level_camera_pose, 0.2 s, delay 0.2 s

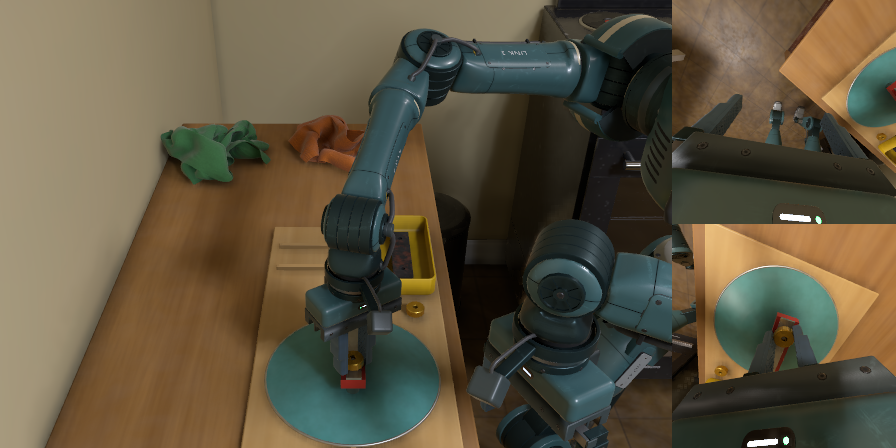R 17 665 665, 0 100 0, -85 0 -52, 26. L 181 559 448, 0 100 0, -44 0 90, 110. Base. Camera 752, 0 57 82, 100 1 0
R504666416500600500415500448026 L545640362500600500456500590110 B500500500

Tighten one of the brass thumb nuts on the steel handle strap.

R504667416500600500412500453017
